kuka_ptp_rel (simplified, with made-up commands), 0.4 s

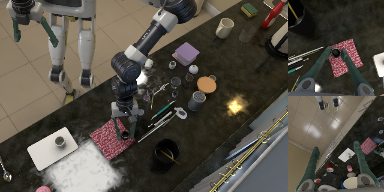R joints 164 -3 -106 97 -62 46 -165, 430 43 333, 0 0 -100, 0 100 0, 124. L joints -39 137 41 101 -48 -10 -21, 657 417 79, 40 11 -91, 26 -97 0, 35. Torso joints 485. Camera 1054 414 1065, -52 6 -85, -8 99 12

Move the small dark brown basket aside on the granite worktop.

R: PTP_REL {A1 0.06, A2 -0.13, A3 0.18, A4 -0.20, A5 -0.28, A6 0.08, A7 -0.11}
L: PTP_REL {A1 -7.57, A2 6.56, A3 4.47, A4 -21.98, A5 1.32, A6 9.39, A7 -9.31}
L: GRIP(31.7)
